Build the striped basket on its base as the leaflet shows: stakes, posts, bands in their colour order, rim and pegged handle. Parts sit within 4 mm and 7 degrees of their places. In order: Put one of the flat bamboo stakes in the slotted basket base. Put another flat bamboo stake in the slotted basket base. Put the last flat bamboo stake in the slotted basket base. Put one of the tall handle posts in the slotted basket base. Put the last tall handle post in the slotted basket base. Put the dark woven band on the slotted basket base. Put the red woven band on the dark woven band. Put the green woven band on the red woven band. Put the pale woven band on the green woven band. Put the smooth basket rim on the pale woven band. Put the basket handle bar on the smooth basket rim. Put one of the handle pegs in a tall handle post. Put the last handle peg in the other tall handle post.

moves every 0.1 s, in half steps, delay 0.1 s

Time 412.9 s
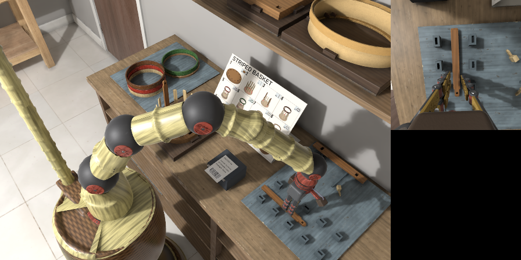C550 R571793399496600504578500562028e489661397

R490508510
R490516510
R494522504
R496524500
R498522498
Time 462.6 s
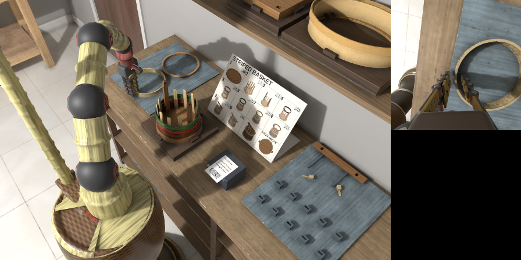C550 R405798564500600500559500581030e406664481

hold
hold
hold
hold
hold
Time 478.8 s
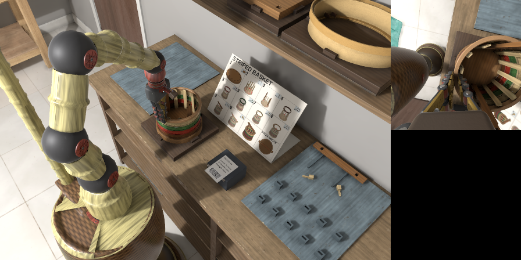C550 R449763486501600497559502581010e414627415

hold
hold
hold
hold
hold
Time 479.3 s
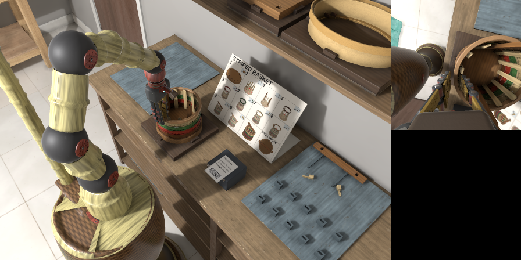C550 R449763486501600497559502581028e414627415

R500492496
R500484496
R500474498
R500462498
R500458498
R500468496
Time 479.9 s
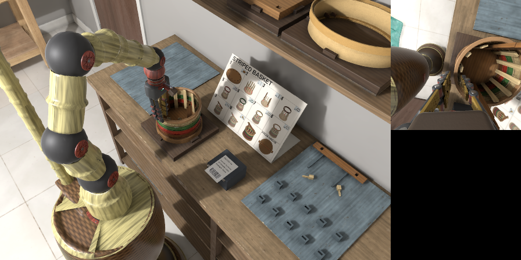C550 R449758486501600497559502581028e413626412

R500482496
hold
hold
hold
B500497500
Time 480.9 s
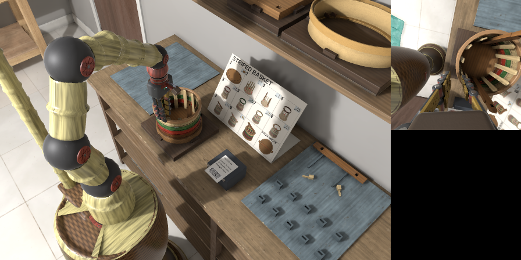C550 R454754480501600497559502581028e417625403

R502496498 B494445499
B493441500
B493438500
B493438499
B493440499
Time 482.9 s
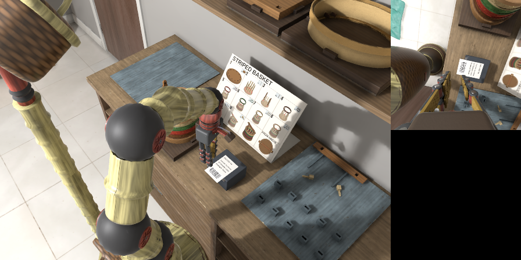C550 R496753427501600497559502581028e458625352

R536506502502502500500
R568514509502504500500
R597518512502506498500
R613524515502506498500
R621526517502506498500
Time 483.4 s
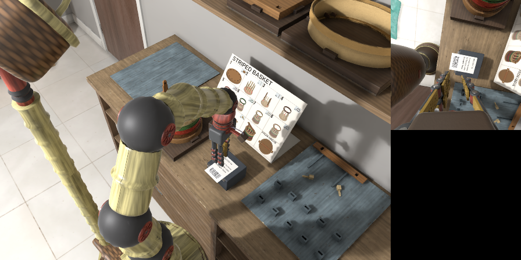C550 R510756430500600498561501579035e465627359

R623526516502508496500
R623524516504508494500
R623524516504508494500
R623524516504506496500
R623526516504506496500
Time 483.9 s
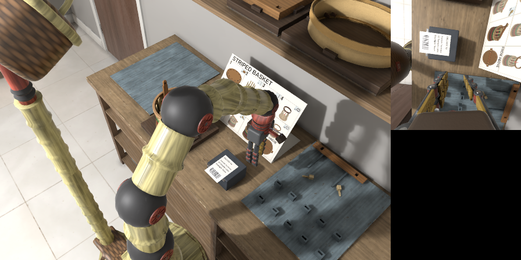C550 R546765436501600500567499574043e488637375

R625526516502508496500
R623526518502508496500
R623524518504508496500
R623524518504508494500
R623524518504506494500
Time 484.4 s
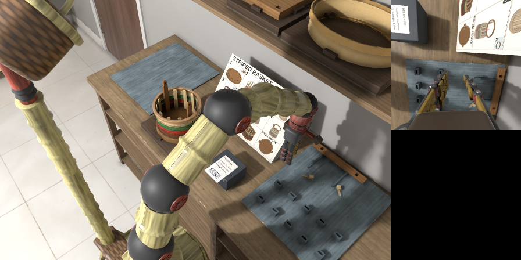C550 R577772442502600501571497570043e506648383

R621526519504506496500
R621524519504508496500
R623524518504508496500
R619526519504506496500
R609538517504506496500
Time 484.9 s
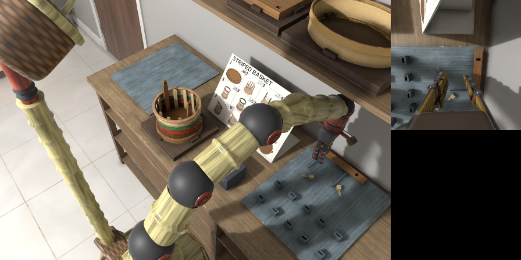C550 R610779447504600503576495565043e527669390

R591544514
R560540509502502496500
R530528507
R508512504
hold
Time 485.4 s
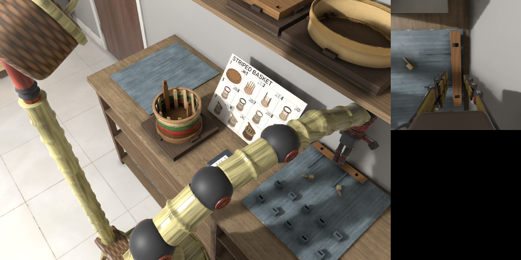C550 R632791451505600505577493563043e542693394

hold
hold
hold
hold
R496496500
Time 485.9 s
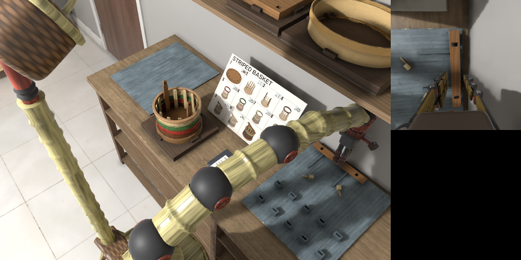C550 R632791451506600505577492563043e541693394

R494496500
hold
hold
hold
R492506504502500498500
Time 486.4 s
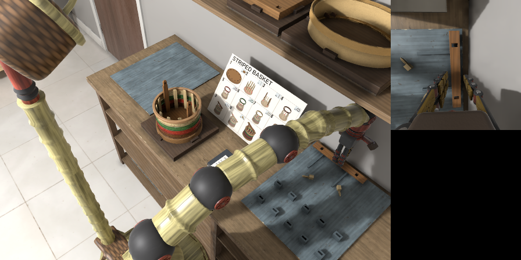C550 R632791451506600505577492563043e541693394

R490514508504500496500
R490524506
R496526502
R498528498
R498524498
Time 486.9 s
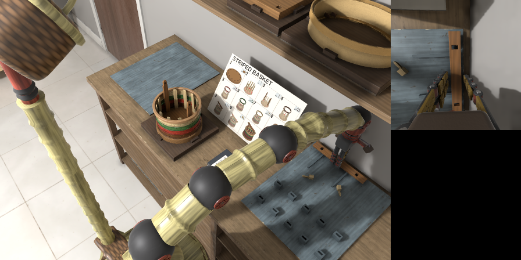C550 R631798453507600506577490563043e541695395

R496512498
hold
hold
R498496498500500500460
R498496498500500500460
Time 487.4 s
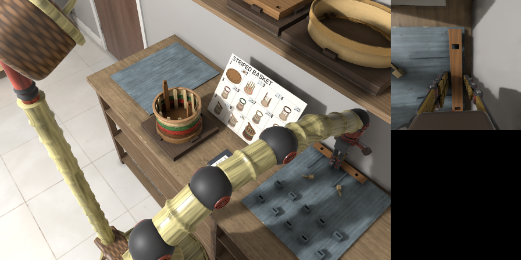C550 R631800453508600506577490563043e541695395

R498496498500500500460
hold
R496496498500500498462
hold
R496496500500500500500
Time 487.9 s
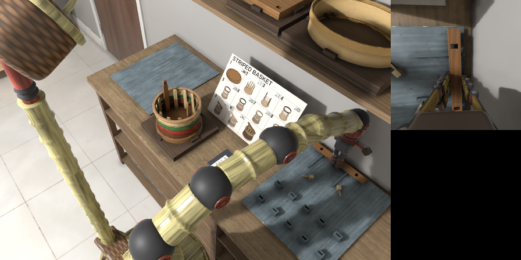C550 R631800452508599506577490563029e541695395

hold
hold
hold
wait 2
R498496496
hold
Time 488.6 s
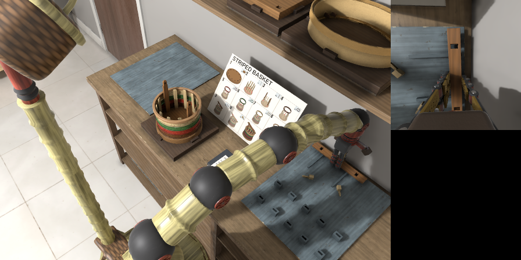C550 R631800453508599506577490563028e541695395

hold
hold
R494482498
R490466494
R471450479496500504500
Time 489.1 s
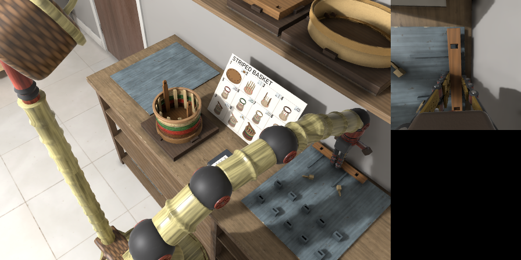C550 R631798452508599506577490563028e541694395

R448442458492500508500
R431430445492500510500
R421422439492500510500
R417420440492500508500
R415422444
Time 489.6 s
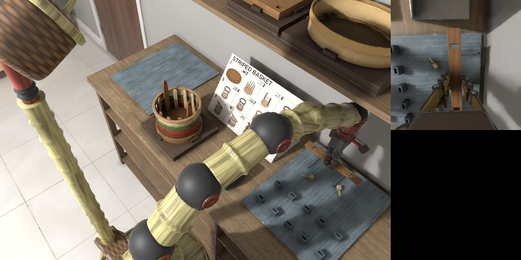C550 R613779438502600501578498563028e529668386

R408426452
R400428460
R395432475
R389438489
R384444503
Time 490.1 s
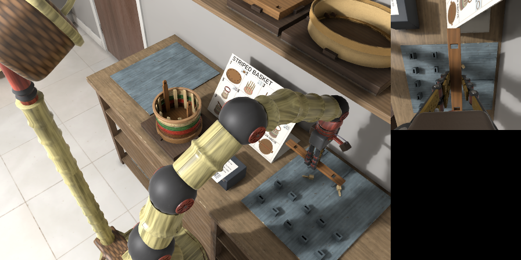C550 R589763429502600500578499563028e512648378

R383450515
R383456527
R383464535
R384466539
R384466539
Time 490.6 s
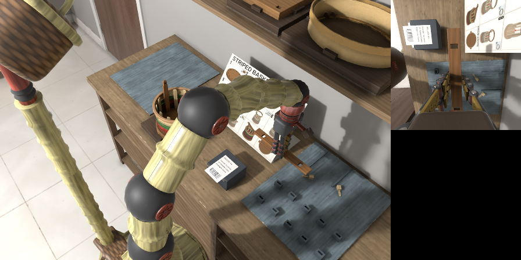C550 R554751436501600499578499563028e486634372

R384466539
R384466541
R384466543
R386468543
R386472547502500504500
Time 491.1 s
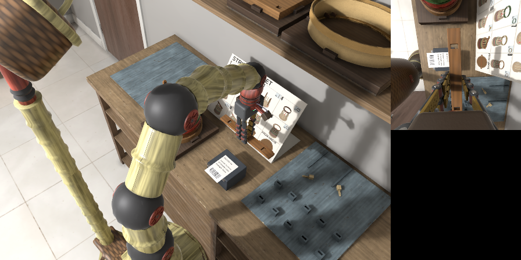C550 R526744447502600499578499563028e474629369

R388474553
R391480559
R393484565
R397488571
R399492577
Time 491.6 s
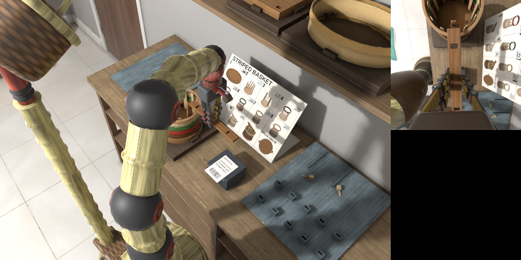C550 R497739463501600499578500563028e465628371

R404496580
R406498582
R411498578
R421498570
R442498551
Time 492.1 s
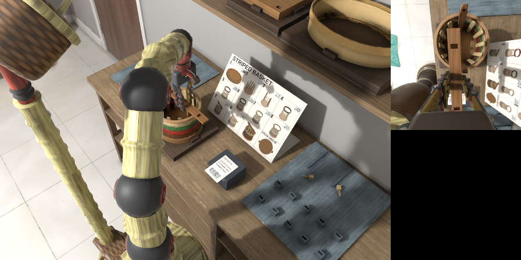C550 R472739484501600499578500563028e459632386

R463498530
R483496513
hold
hold
hold
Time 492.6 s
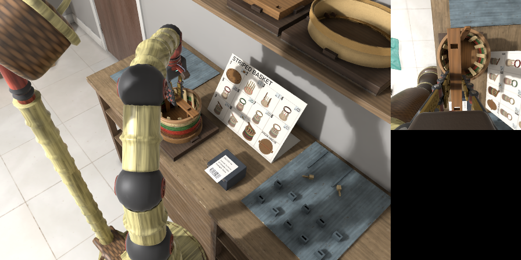C550 R465739490500600500578500563028e457635391

hold
hold
R502496496
hold
hold
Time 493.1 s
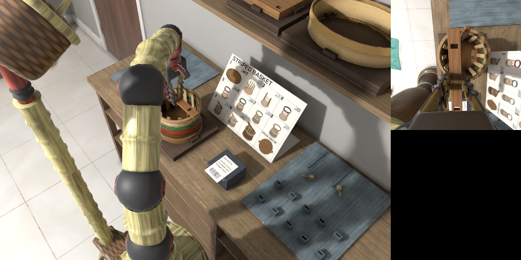C550 R465739490500600500578500563028e457635391

R500498496
hold
hold
R498494510502500496500
R499494526502500494500
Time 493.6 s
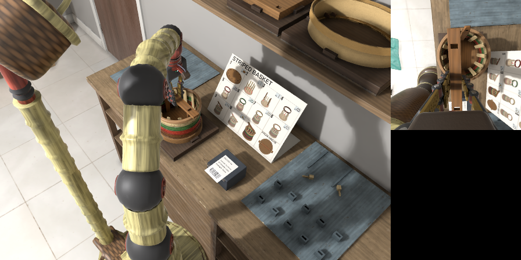C550 R465739491500600500578500563028e457635391

R498494542502498490500
R496494552501498488500
R496494548501500488500
R496498534504500490500
R497500516
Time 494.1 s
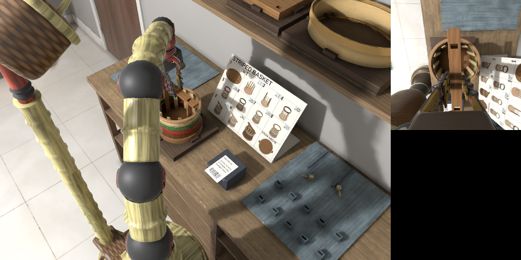C550 R465739503510600500577492563028e455640401

R500504502
R502506498
R502508498
R498508498
R496506500
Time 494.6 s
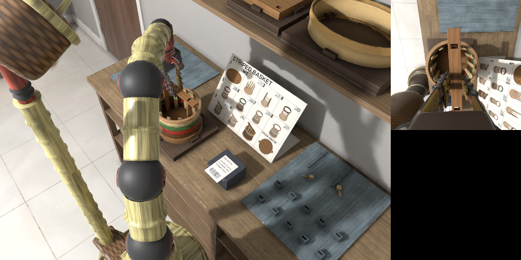C550 R465741505511599502577490564028e454641403

R496500502
R496496502
hold
hold
R500498496
R500498496502500502500
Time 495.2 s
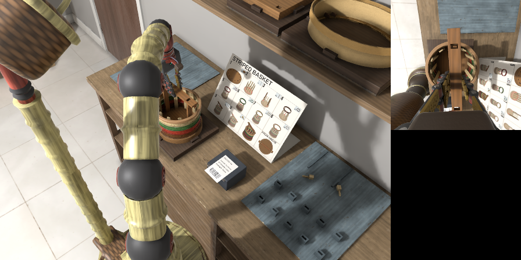C550 R464742506511599502577490564028e454642404

R500500496504500504500
R500500496506500504500
R502500496506500504500
R502500496504500504500
R500508496502500502500
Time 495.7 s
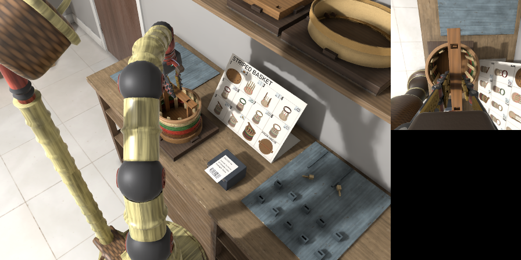C550 R464743506509599505577490563028e454641402

R498514498
R498516498502500500500
R500514498
R500510496
R500508496
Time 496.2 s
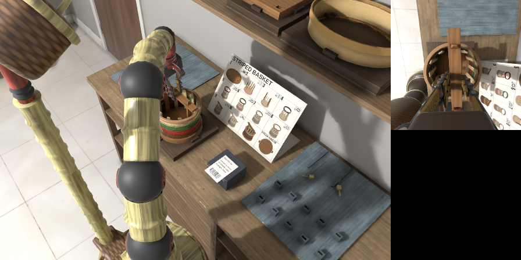C550 R464748506508599507577490563028e455642402

hold
R500504496
hold
hold
R500496498
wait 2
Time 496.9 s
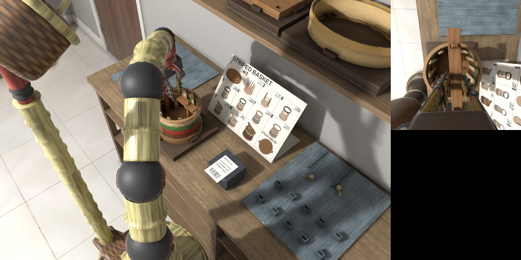C550 R464748506508599507577490563028e455642403

hold
R500496494500500500515
hold
hold
hold
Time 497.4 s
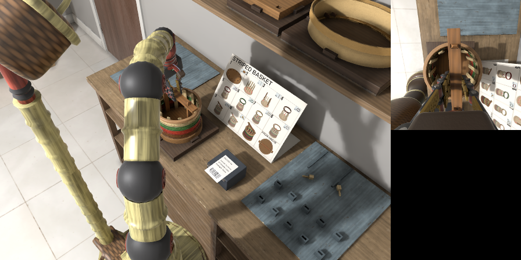C550 R464748506508599506577490563028e455642403

hold
R500496498
hold
hold
hold
R500488496
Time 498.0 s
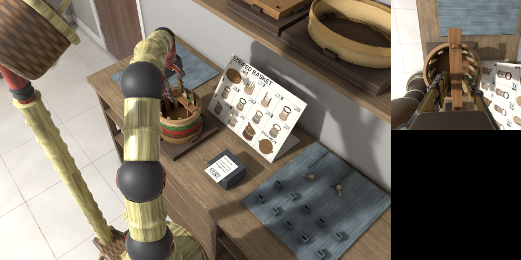C550 R464748506508599506577490563044e455642403

R500474494500500500484
R504454492500502502500
R509438488500506502500
R535446466500520504500
R563470439498538506500
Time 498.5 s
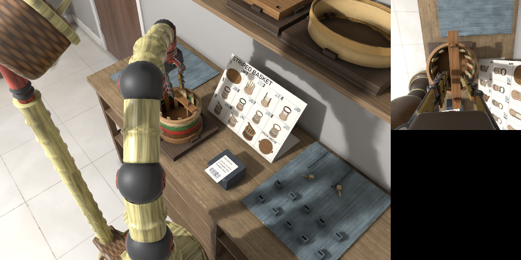C550 R465738504507600506579491560043e455639400

R587494422496552508500
R596504418494558508500
R601512421496560508500
R603518427498560506500
R605528433496560502500
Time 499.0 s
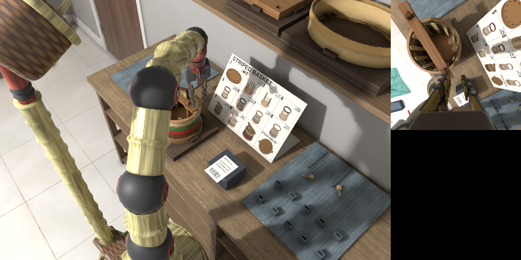C550 R490739484501600502599499514028e464634388

R605536439496560502500
R608542445498560500500
R610546449500558498500
R610548451500558498500
R608548451500558498500
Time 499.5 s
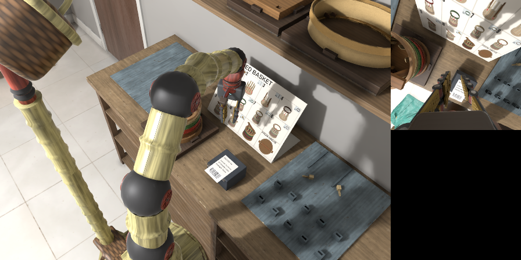C550 R522752468499600500588501453028e478636385

R608548451500558498500
R608546451500558498500
R608548451500558498500
R608548451500556498500
R610548453500554498500
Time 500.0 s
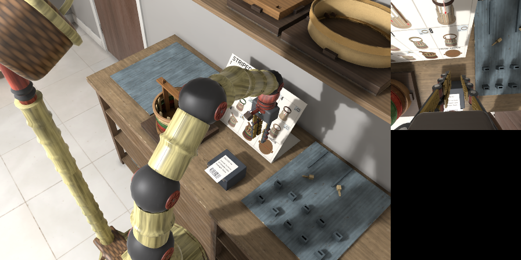C550 R549764457499600500555501417028e490641387

R610548453498554498500
R610548451500554498500
R608548451500554496500
R608548451500554496500
R608548453500552498500
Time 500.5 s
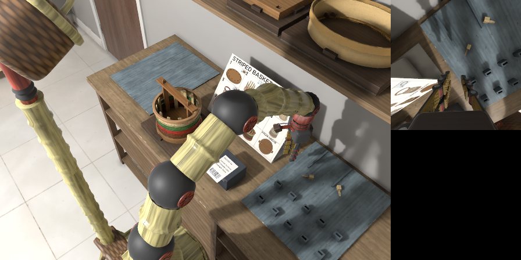C550 R578778445499600500507500400028e508652388

R600552455500546498500
R588558460500536498500
R563552471500520496500
R535538482500508496500
R512520493
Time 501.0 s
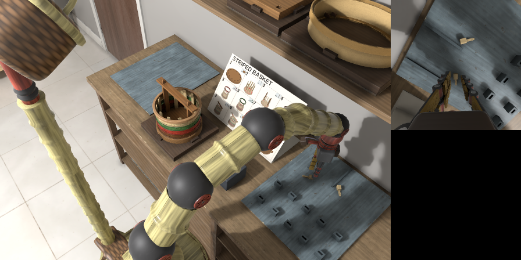C550 R601793435499600500474499403028e526667387

hold
hold
hold
hold
hold
hold
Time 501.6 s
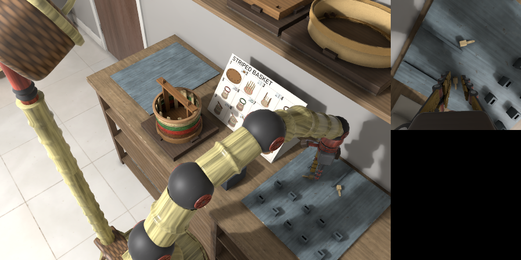C550 R602795435500600500474500403028e527669387

R498496500
hold
R498496500
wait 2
R498504500
R496510502
R496516500
R498518500
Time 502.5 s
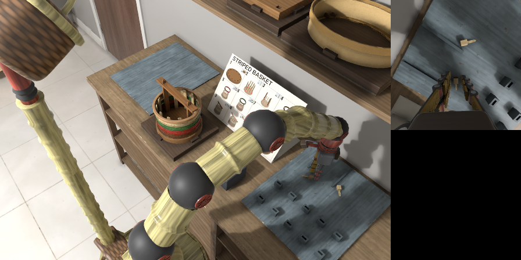C550 R602796435500600499474499403028e528670388

R500518498
R498514498
R498506498
hold
R498498498500500500472
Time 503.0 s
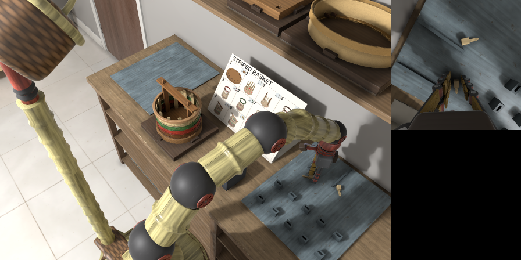C550 R602801435500600500474500403027e529672388

hold
hold
hold
hold
hold
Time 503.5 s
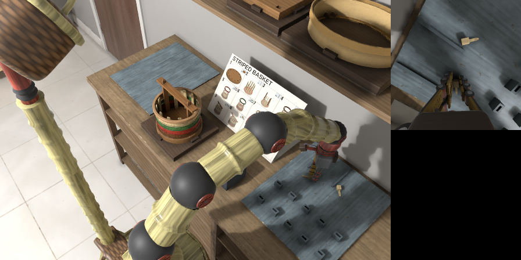C550 R602801435500600500474499403013e529673388

hold
hold
hold
hold
R498480500
R492464502
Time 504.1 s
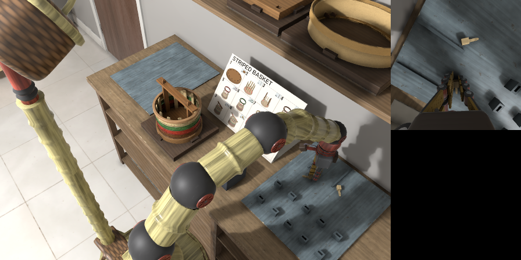C550 R602801435500600499474499403013e529673388

R468452509500504500500
R441450519500510500500
R415444532500514500500
R396444539500518502500
R388442541500520502500
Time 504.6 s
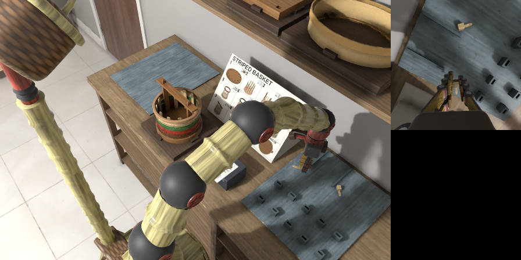C550 R588788440501600500466500406013e519662388

R388442539500520502500
R390442539500520502500
R390444539500520502500
R392444539500518502500
R392442539500518504500
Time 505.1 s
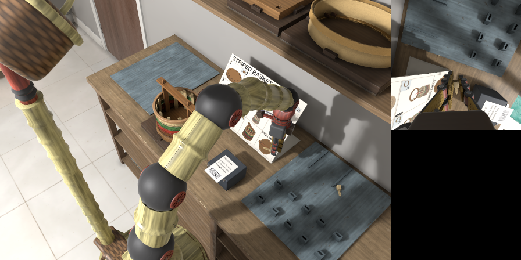C550 R558774451501600500449501414013e499647387

R390442539500520504500
R390442539500520502500
R390442539500520502500
R390442537500520502500
R392442539500520502500
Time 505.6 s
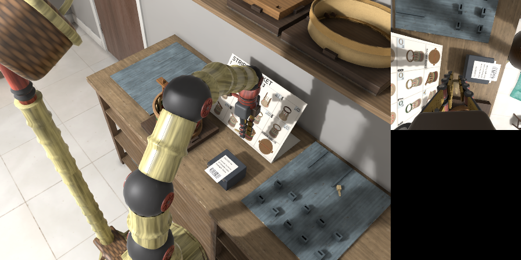C550 R525757463501600500433501426013e478636384

R392442539500520504500
R390442539500518504500
R392444539500514502500
R396448537500508502500
R405458534
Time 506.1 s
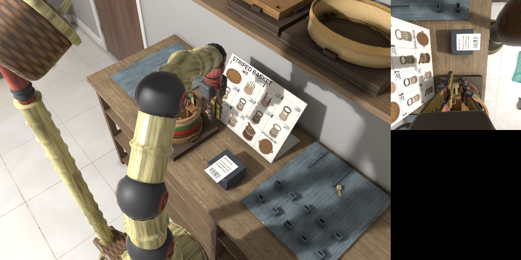C550 R498744473501600499423500436013e468632382

R435486527
R467510520
R490512510
R498502502
hold
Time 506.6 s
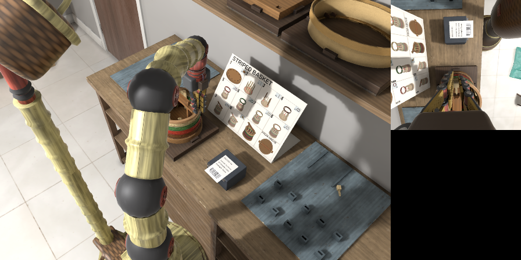C550 R486743479500600499423499436013e464633385

hold
hold
hold
R502498498
R502496496
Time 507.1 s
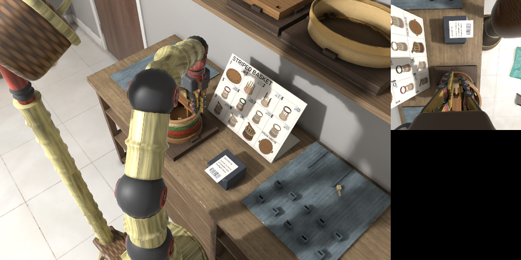C550 R486743479500600499423499436013e463633385

hold
hold
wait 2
R500500498
R498502500500502500500
R496502500
